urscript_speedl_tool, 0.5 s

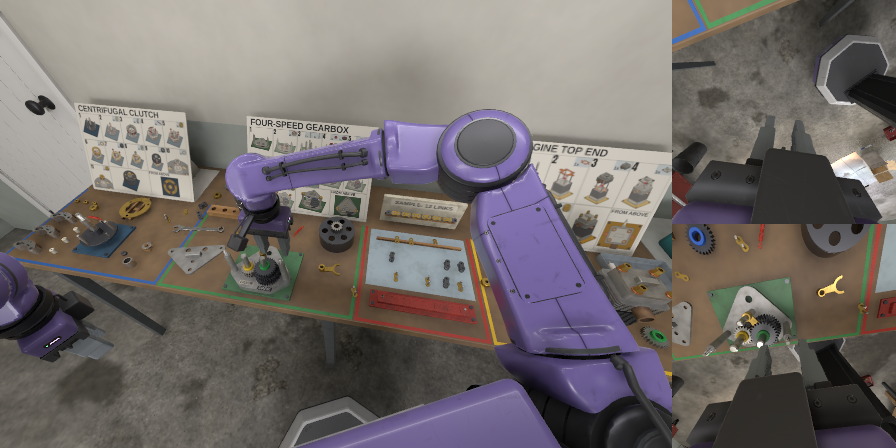R -141 473 341, 0 100 1, 99 0 -15, 40. L -427 473 132, 1 100 0, 79 -1 -61, 26. Base. Camera 633, 0 75 66, 100 0 0

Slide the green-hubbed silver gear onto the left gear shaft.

speedl(in_tool([0.022, 0.241, -0.015, 0.01, 0.00, -0.02]), a=5) # right
rq_move(146) # right
speedl(in_tool([0.000, 0.000, 0.000, 0.00, 0.00, 0.00]), a=5) # left
rq_move(184) # left
set_base([0.000, 0.000, 0.000])
